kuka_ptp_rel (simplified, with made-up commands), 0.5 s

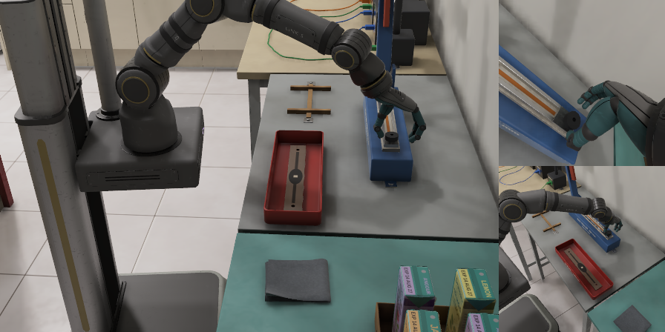R joints 11 36 -17 74 26 37 -26, 611 -191 88, 0 0 -100, 98 -21 0, 50, tips 8 4 101, 18 66 105, 4 66 105. Torso joints 448. Base. Camera 308 -1333 729, -1 85 -52, 100 -1 -4

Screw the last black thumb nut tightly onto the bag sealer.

PTP_REL {A1 10.29, A2 -1.06, A3 9.68, A4 -2.14, A5 5.42, A6 7.81, A7 -21.61}
GRIP(41.5)
SET_thumb({thumb_x 5.8, thumb_y 10.3, thumb_z 3.5})
